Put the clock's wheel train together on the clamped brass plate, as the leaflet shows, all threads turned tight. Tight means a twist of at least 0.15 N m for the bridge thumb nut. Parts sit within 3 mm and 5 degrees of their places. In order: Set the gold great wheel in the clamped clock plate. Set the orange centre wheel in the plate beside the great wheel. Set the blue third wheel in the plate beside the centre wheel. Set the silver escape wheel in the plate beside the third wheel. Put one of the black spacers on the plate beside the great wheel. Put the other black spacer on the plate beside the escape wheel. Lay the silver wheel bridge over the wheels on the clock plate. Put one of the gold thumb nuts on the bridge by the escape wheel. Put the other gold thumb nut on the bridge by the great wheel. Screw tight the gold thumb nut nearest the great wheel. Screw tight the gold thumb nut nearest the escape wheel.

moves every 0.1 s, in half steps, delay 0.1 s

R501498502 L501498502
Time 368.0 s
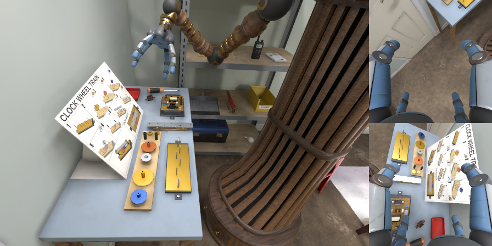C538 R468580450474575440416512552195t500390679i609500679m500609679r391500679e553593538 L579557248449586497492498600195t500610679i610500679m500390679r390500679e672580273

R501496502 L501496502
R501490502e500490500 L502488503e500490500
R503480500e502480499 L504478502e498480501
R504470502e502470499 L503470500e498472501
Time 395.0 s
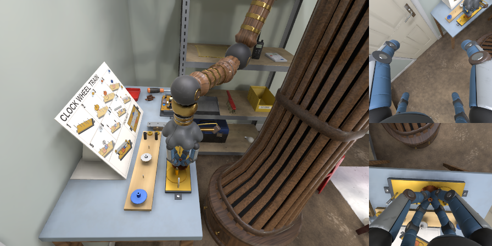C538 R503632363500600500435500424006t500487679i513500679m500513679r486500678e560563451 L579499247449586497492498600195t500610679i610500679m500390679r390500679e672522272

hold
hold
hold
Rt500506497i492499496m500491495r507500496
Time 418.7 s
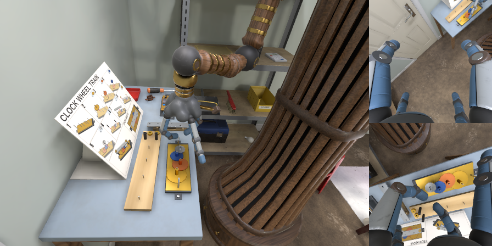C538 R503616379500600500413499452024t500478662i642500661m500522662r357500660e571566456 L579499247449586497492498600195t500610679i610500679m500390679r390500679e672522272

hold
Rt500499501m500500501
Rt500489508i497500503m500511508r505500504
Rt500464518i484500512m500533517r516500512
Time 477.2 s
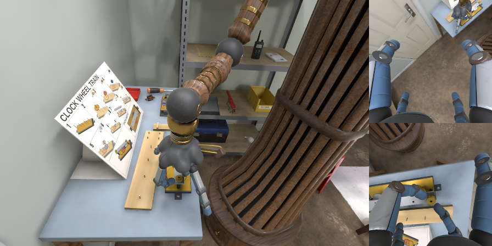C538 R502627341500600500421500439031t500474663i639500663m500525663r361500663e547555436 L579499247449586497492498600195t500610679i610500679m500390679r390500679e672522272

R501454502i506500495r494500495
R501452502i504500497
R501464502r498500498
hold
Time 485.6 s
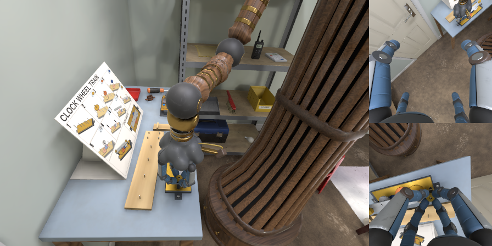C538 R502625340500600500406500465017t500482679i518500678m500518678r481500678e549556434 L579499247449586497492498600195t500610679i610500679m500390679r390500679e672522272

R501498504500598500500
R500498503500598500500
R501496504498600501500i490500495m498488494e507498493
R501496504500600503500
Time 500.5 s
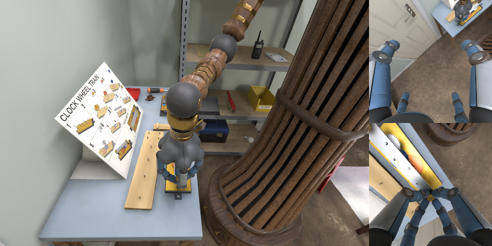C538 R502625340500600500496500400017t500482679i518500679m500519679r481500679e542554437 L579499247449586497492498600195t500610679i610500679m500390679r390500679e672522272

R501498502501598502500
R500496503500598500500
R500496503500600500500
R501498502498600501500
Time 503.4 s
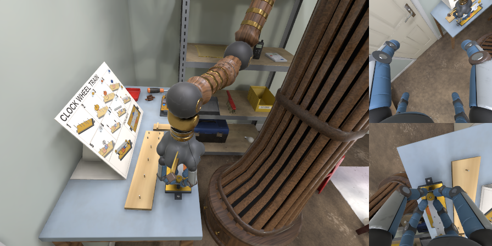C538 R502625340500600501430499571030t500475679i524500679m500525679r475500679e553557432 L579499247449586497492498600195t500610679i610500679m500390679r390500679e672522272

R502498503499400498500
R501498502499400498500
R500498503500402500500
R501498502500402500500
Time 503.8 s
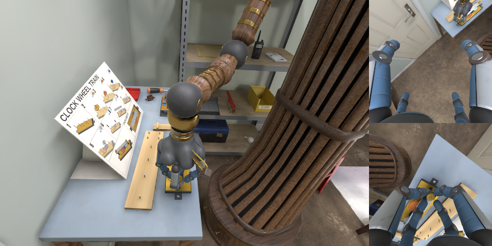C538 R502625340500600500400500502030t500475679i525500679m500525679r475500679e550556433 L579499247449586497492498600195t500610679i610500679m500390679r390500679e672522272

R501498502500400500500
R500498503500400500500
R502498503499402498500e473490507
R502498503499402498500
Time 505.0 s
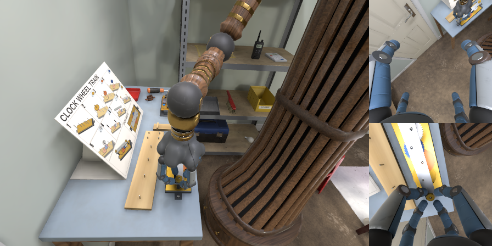C538 R502625340499600500567500426030t500475679i525500679m500525679r475500679e535551440 L579499247449586497492498600195t500610679i610500679m500390679r390500679e672522272

R502498503500396497500
R501498502500396500500
R501498502500396500500
R502498503500396500500
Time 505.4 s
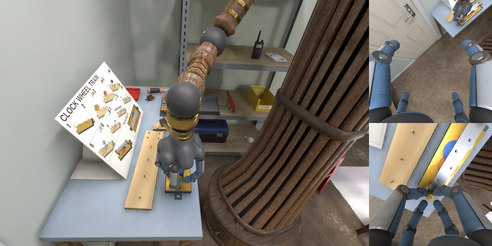C538 R502625340500600500600500496030t500475679i525500679m500525679r475500679e527546441 L579499247449586497492498600195t500610679i610500679m500390679r390500679e672522273

R500498503499396498500e458470503
R500500503499396498500
R500500503500400500500
R502498503500434500500
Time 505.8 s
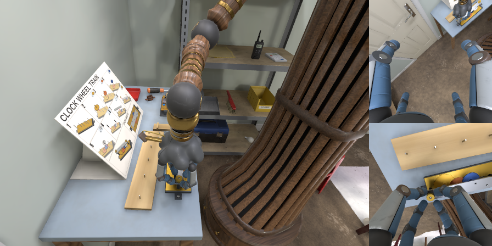C538 R502625340500600500572500570030t500475679i525500679m500525679r475500679e519540442 L579499247449586497492498600195t500610679i610500679m500390679r390500679e672522272

R502496503499476498500
R501498502499496498500
hold
Rt500502500i499500500m500499500r502500500
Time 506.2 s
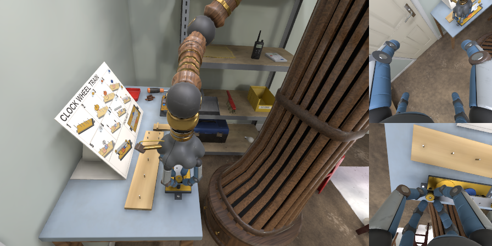C538 R502625340500600500556500583030t500475679i525500679m500525679r475500679e518539442 L579499247449586497492498600195t500610679i610500679m500390679r390500679e672522272

Rt500505500i496500500m500496500r505500500
R502498503500502500500m500496500
R502498503500510500500t500505500i495500500m500495500r505500500
R501498502500520500500t500505500i495500500m500495500r505500500
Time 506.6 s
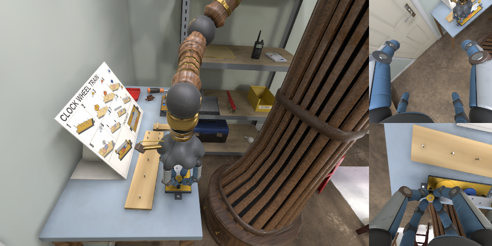C538 R502625340500600500559499581021t500480679i521500679m500521679r479500679e518540442 L579499247449586497492498600195t500610679i610500679m500390679r390500679e672522272

R501498502500548500500t500500499i495500500m500495500r506500500
R502500503498584501500t500502499i498500499m500498499r503499499
R502500503498602501500t500505497i494500496m500493496r507499496
R500500503500604500500t500508496i490500493m500490493r510499493
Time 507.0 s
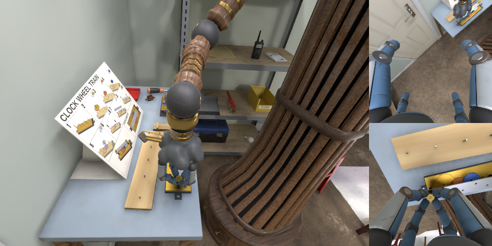C538 R502625340501600499593500537019t500481679i520500679m500519679r481500680e524545442 L579499247449586497492498600195t500610679i610500679m500390679r390500679e672522272

R500500503501604502500t500509495i488500493m500488493r512499492
R501498502501604502500r512499493
R502498503500604500500t500508496i489500495
R502498503500604500500m499489494e525512487
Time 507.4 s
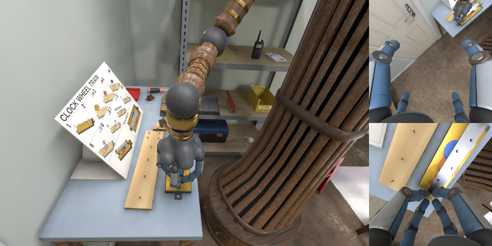C538 R502625340501600500591499458017t500482678i519500678m500519678r482500678e533550440 L579499247449586497492498600195t500610679i610500679m500390679r390500679e672522272

R501498502501602502500
R501498502501600502500
R502498503500600500500
R502498503500600500500
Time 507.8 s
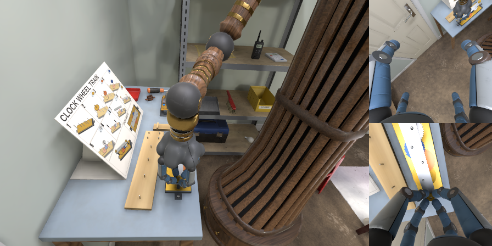C538 R502625340501600500534500406017t500482678i518500678m500519678r482500678e539552438 L579499247449586497492498600195t500610679i610500679m500390679r390500679e672522272

R501498502501600502500
R501498502501598502500
R501498502498598501500
R501498502498600501500
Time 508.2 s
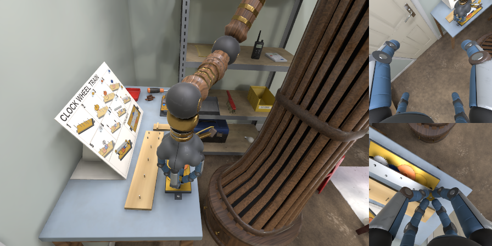C538 R502625340500600500459500409017t500482678i519500678m500518678r482500678e544554436 L579499247449586497492498600195t500610679i610500679m500390679r390500679e672522272

R501498502500600500500
R501498502500598500500e509500489
R501498502501598502500
R501498502501600502500
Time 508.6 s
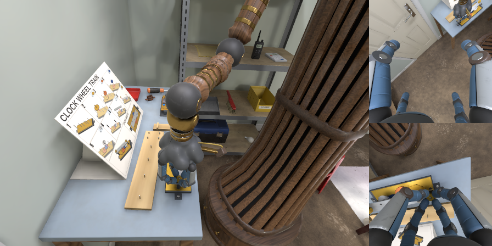C538 R502625340500600501407500463017t500482678i518500678m499518678r482500678e548555434 L579499247449586497492498600195t500610679i610500679m500390679r390500679e672522272

R501498502498600501500
R501498504498600501500
R500498503500600500500
R501498502501598502500
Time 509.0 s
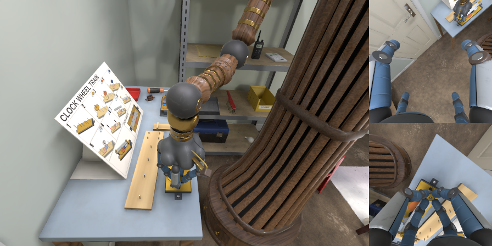C538 R502625340501600500408501539017t500482678i518500678m499518678r482500678e552556432 L579499247449586497492498600195t500610679i610500679m500390679r390500679e672522272

R501498502501598502500
R501498502498598501500
R502498503498596501500
R502498503500594500500
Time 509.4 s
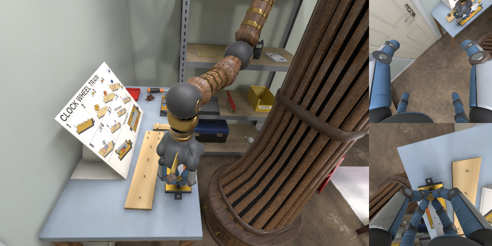C538 R502625340500600500460500592017t500482678i518500678m499519678r482500678e555557430 L579499247449586497492498600195t500610679i610500679m500390679r390500679e672522272

R500498503500594500500i489499494m501489495r511500495e501498492
R500498503501570502500
R502498503501530502500
R502498503500506500500r512500493
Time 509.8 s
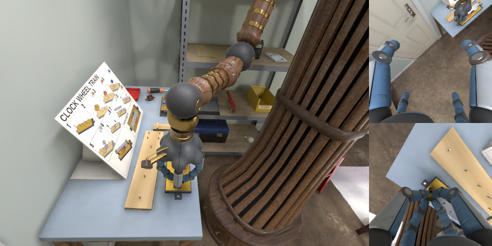C538 R502625340500600500509500600017t500482678i518500678m500518678r481500679e556557430 L579499247449586497492498600195t500610679i610500679m500390679r390500679e672522272

hold
Rt500505498i492500496m500493497r508500496
hold
Rm500493496
R502500503t500506497
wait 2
R501500504500498500500t500505498i494500497m500495498r506500497
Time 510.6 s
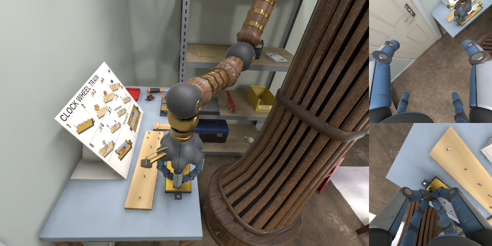C538 R502625340500600500508500600017t500481679i519500678m500519678r481500679e556557430 L579499247449586497492498600195t500610679i610500679m500390679r390500679e672522272

R501500504500496500500t500501499i498500499m500498499r502500499
R502500503500490500500t500499500i501500500m500501500r499500500
R502500503500478500500t500499500i501500500m500501500r499500500
R500500503500448500500t500498500i502500500m500502500r498500500
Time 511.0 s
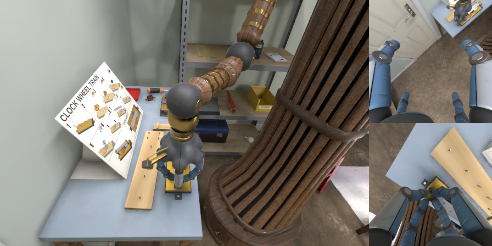C538 R502625340500600500499500600020t500479679i520500679m500520679r480500679e556557430 L579499247449586497492498600195t500610679i610500679m500390679r390500679e672522272

R500498503500418500500t500498500i502500500m500503500r497500500
R501496502500408500500t500496500i504500500m500504500r496500500
R501496502500406500500i503500500
R500496503499404498500
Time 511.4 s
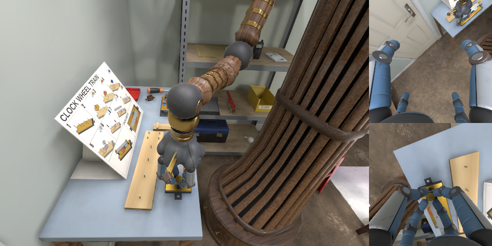C538 R502625340500600501437499577028t500476679i524500679m500523678r477500679e554557431 L579499247449586497492498600195t500610679i610500679m500390679r390500679e672522272

R502498503499402498500
R502498503500400500500t500500499m500501500
R501498502500400500500
R501498502500402500500e475492506
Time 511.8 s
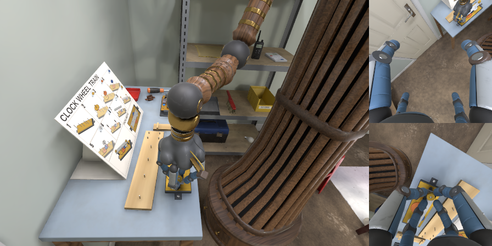C538 R502625340500600500401500511029t500475679i524500679m500524679r476500679e551556433 L579499247449586497492498600195t500610679i610500679m500390679r390500679e672522272

R500498503500402500500
R500498503499402498500
R501498502499400498500
R502498503500400500500
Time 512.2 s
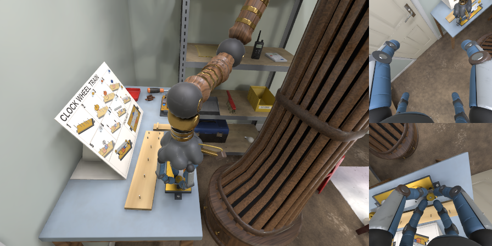C538 R502625340500600500421500439030t500475679i524500679m500524679r476500679e547555435 L579499247449586497492498600195t500610679i610500679m500390679r390500679e672522272

R502498503500402500500
R501498502500402500500
R498498501500400500500
R500498503500400500500
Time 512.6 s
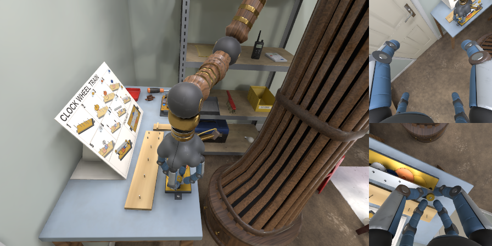C538 R502625340499600500486500401030t500475679i524500679m500524679r476500679e543554437 L579499247449586497492498600195t500610679i610500679m500390679r390500679e672522272

R502498503500402500500e467486506
R502498503500402500500
R500498503499400498500
R501498502500400497500
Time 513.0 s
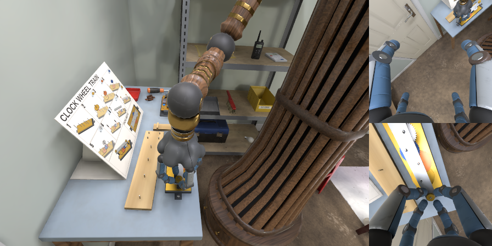C538 R502625340500600500559500420030t500475679i524500679m500524679r476500679e537552439 L579499247449586497492498600195t500610679i610500679m500390679r390500679e672522273

R500496503500400500500
R502498503500398500500
R501498504500396500500
R501498502500396500500
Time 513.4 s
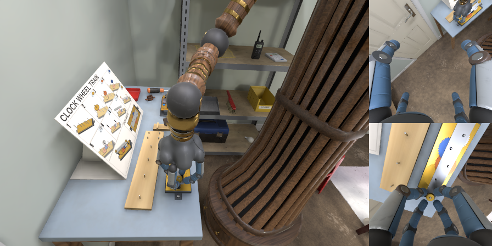C538 R502625340500600500599500486030t500475679i524500679m500524679r476500679e530548441 L579499247449586497492498600195t500610679i610500679m500390679r390500679e672522273

R501498502499396498500e458472503
R500500503499396498500
R500500503500396500500
R502498503500400500500
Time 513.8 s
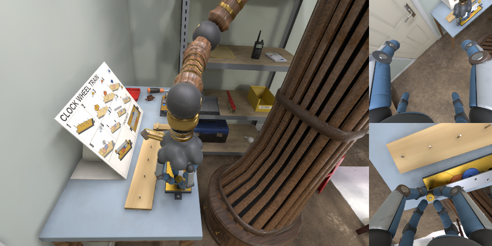C538 R502626340500600500578500562030t500475679i524500679m500524679r476500679e521542442 L579499247449586497492498600195t500610679i610500679m500390679r390500679e672522273

R501498504499434498500
R500498503499474498500
hold
Ri501500500
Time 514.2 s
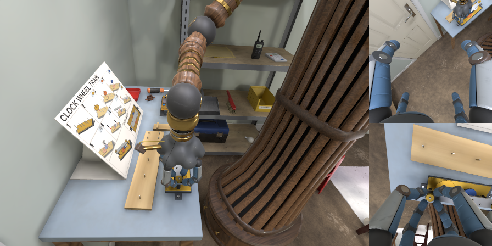C538 R502626340500600500556500583030t500475679i524500679m500524679r476500679e518540442 L579499247449586497492498600195t500610679i610500679m500390679r390500679e672522273

Rt500501500i499500500m500499500r502500500
R502498503500502500500t500504500i495500500m500496500r505500500
R502498503500504500500r505500500
R501498502500510500500t500504500i495500500m500495500r506500500
R501498502500518500500t500504500i495500500m500495500r501500499
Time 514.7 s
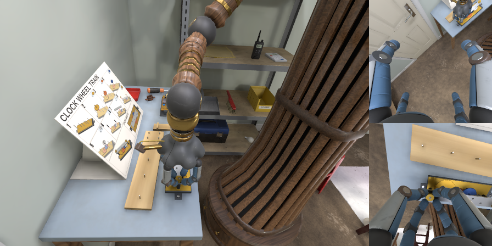C538 R502625340500600500559500581022t500479679i520500679m500521679r479500680e519540442 L579499247449586497492498600195t500610679i610500679m500390679r390500679e672522273

R501498502500548500500t500505500i497500500m500495500r501500499
R501498502500580500500t500502499i496500498m500498499r506500498
R502500503500574500500t500506496i488500493m500489493r515500494
R502500503500550503500t500512492i480500488m500481488r522500488
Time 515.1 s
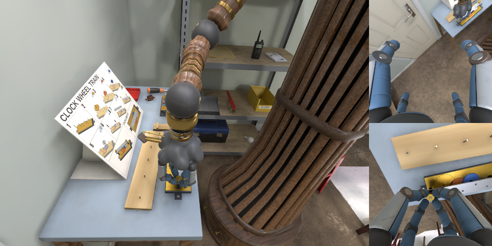C538 R502625340501600500589499545018t500480679i519500679m500519679r481500680e524544442 L579499247449586497492498600195t500610679i610500679m500390679r390500679e672522273

R502500503500536503500t500514491i477500486m500479487r524500486
R502500503500532500500
R501500502500532500500t500513493
R501500502500534500500
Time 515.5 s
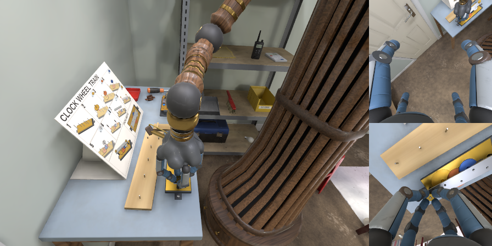C538 R502625340500600500598500520009t500485676i517500678m500514676r483500679e527546442 L579499247449586497492498600195t500610679i610500679m500390679r390500679e672522272

R501504504500556500500t500508496i482500489m500486492r519500488
R500508503500584500500
R501506504500598500500
R501506504501602502500t500506496i483500489m500485491r517500489
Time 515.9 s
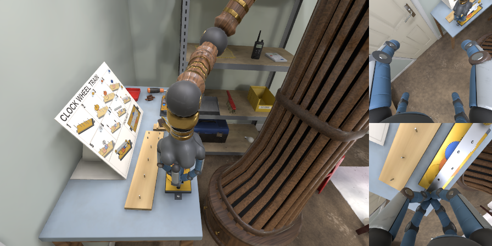C538 R502624340500600499593499462006t500488675i514500676m500513676r487500677e532549441 L579499247449586497492498600195t500610679i610500679m500390679r390500679e672522272

R501506504501602502500e524510485
R501506504500602500500
R501506504500602500500
R501506504500600500500
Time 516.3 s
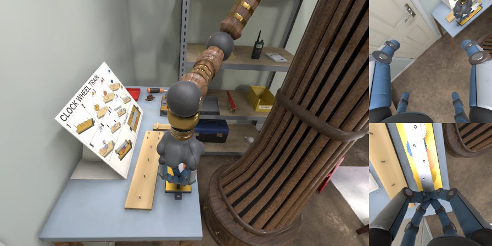C538 R502624340500600499538500408006t500488674i514500676m500513676r487500677e539552439 L579499247449586497492498600195t500610679i610500679m500390679r390500679e672522272

R502506503500600500500
R502506503502602499500
R502506503502602499500
R503506505500602500500
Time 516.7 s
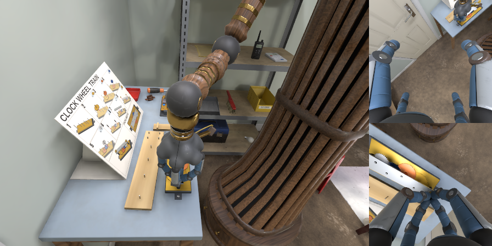C538 R502624340500600500462500408006t500488675i514500677m500513675r487500677e544554436 L579499247449586497492498600195t500610679i610500679m500390679r390500679e672522272

R503506505500600500500
R503506505500598500500
R503506505500596500500
R504506502500596500500e507502490
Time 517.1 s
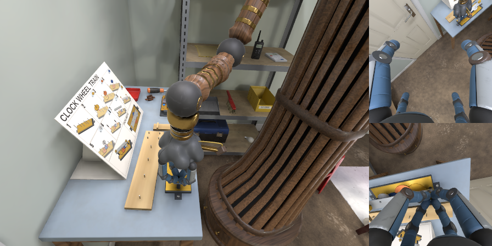C538 R502624340500600500409500459006t500488675i515498677m502513676r487501677e549556434 L579499247449586497492498600195t500610679i610500679m500390679r390500679e672522272

R504506502500588500500
R504506502500576500500
R501498502500496500500
hold
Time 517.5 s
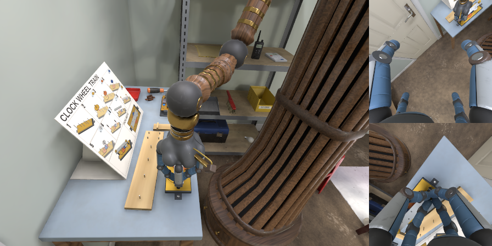C538 R502624340500600500400500497006t500488674i514496676m504513676r487504677e550556434 L579499247449586497492498600195t500610679i610500679m500390679r390500679e672522272

Rr518496489
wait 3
Rt500504498i487503492m497489493r514496491
Rt500497501i498503498m497499498r503496497
Rt500490504i508503502m497509503r492497501
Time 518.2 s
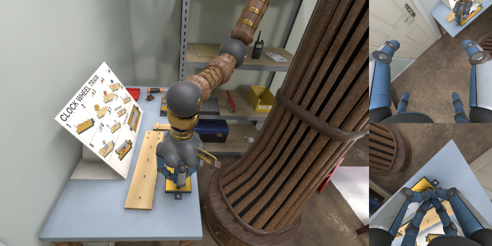C538 R502624340500600500400500491006t500487675i514497676m503513675r486503677e550556434 L579499247449586497492498600195t500610679i610500679m500390679r390500679e672522272

Rt500488504i511503503m497512504r489497502
Rt500489504r488498503
Rt500496501r494499501
R500498503500498500500m500502500
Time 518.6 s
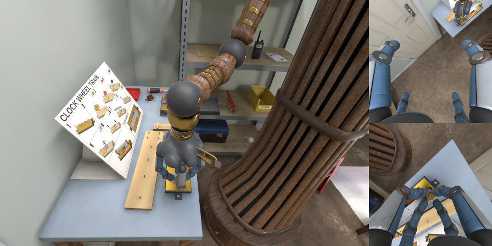C538 R502624340500600500400500491030t500475679i524500679m500524679r475500679e550556434 L579499247449586497492498600195t500610679i610500679m500390679r390500679e672522272

R500498503500490500500
R501498502500478500500r500500501
R501498502500448500500
R501498504498418501500
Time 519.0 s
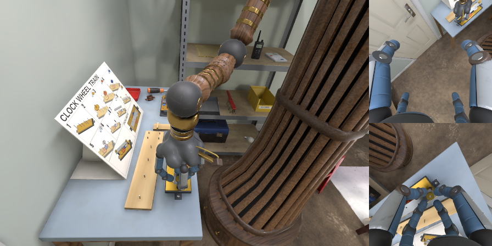C538 R502624340500600500405500469030t500475679i525500679m500525679r475500679e548556434 L579499247449586497492498600195t500610679i610500679m500390679r390500679e672522272

R502498503499404498500
R502498503500400500500
R501498502500400500500
R501498502500400500500e469488505
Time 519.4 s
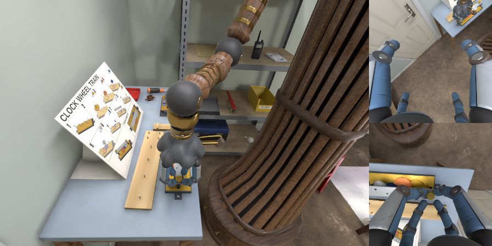C538 R502624340500600500452500412030t500475679i525500679m500525679r475500679e545555436 L579499247449586497492498600195t500610679i610500679m500390679r390500679e672522272

R500498503500400500500
R501500504500400500500
R502500503499400498500
R501498502499400498500
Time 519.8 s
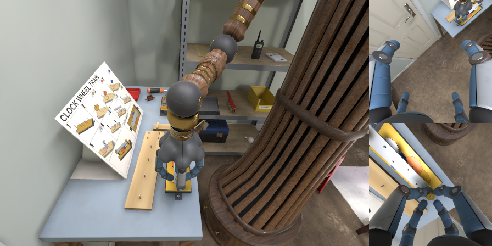C538 R502625340500600500528500404030t500475679i525500679m500525679r475500679e539553438 L579499247449586497492498600195t500610679i610500679m500390679r390500679e672522272

R501500502500400500500
R502500503500400500500
R502500503500416500500e468482503
R501502502500456500500
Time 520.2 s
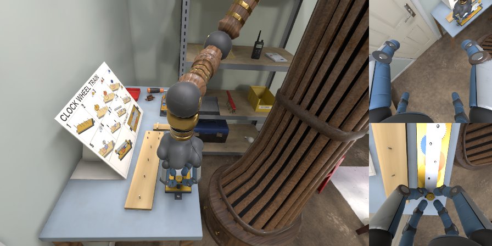C538 R503625340500600500585500447030t500475679i525500679m500525679r475500679e533550440 L579499247449586497492498600195t500610679i610500679m500390679r390500679e672522272

R500502503500488500500
R502502503
hold
hold
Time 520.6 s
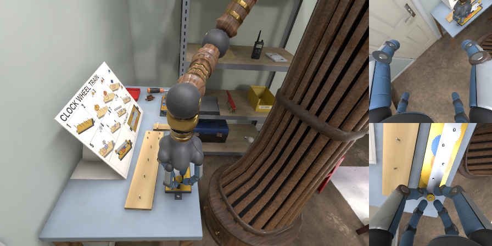C538 R502626340500600500588500452030t500475679i525500679m500525679r475500679e533550440 L579499247449586497492498600195t500610679i610500679m500390679r390500679e672522272

hold
R502498503500502500500t500501500i498500500m500499500r502500500
R502498503500504500500t500505500i495500500m500495500r506500500
R501498502500510500500i494500500
R501498502500522500500t500505500i494500499m500495500r506500499
